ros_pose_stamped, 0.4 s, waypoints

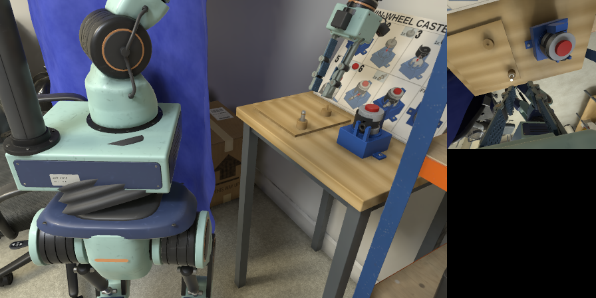R 189 -440 953, -18 33 -93, -88 -48 0, 34. Base. Camera -595 -193 1250, 85 -1 -52, 0 -100 2
pose: {position: {x: 0.1891, y: -0.4404, z: 0.9526}, orientation: {x: -0.845, y: 0.499, z: 0.166, w: 0.100}}
gripper: {position: 0.0342}
base: {forward: 0.0000, left: 0.0000, turn_left: 0.000}

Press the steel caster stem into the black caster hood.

pose: {position: {x: 0.2069, y: -0.4112, z: 0.9201}, orientation: {x: -0.832, y: 0.491, z: 0.220, w: 0.134}}
base: {forward: 0.0001, left: 0.0000, turn_left: 0.000}
